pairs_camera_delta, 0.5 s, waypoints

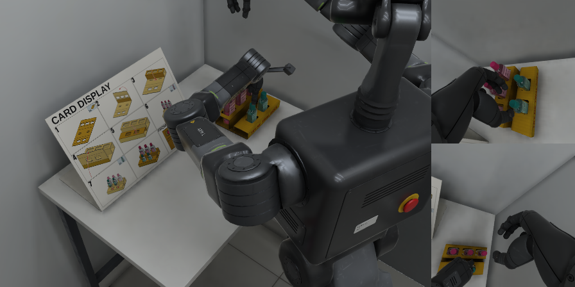R 71 -386 1363, 6 78 62, -52 -50 69, 33, tips 15 23 125, 24 71 125, 7 71 125, -10 40 66, -22 39 59. L 119 -152 1472, 0 68 73, -2 73 -68, 41, tips 15 -19 124, 24 -75 125, 6 -75 125, -10 -41 66, -21 -39 60. Base. Camera 1074, 0 -70 -71

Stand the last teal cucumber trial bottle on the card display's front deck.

R: position x=+0 y=+0 z=+0 rotation rx=+0.4 ry=+0.6 rz=+0.2 grip=+1 thumb thumb_x=+0 thumb_y=-1 thumb_z=+0 index index_x=+0 index_y=+1 index_z=+0 middle middle_x=+0 middle_y=+0 middle_z=+0 ring ring_x=+0 ring_y=+0 ring_z=+0 little little_x=+0 little_y=+0 little_z=-1 | L: position x=-30 y=-10 z=-110 rotation rx=-0.2 ry=+0.0 rz=-0.1 grip=+9 thumb thumb_x=+0 thumb_y=+5 thumb_z=+0 index index_x=+0 index_y=-5 index_z=+0 middle middle_x=+0 middle_y=-4 middle_z=+0 ring ring_x=+0 ring_y=+0 ring_z=+0 little little_x=+0 little_y=+1 little_z=-1 | base forward=+0 left=+0 turn_left=+0.0
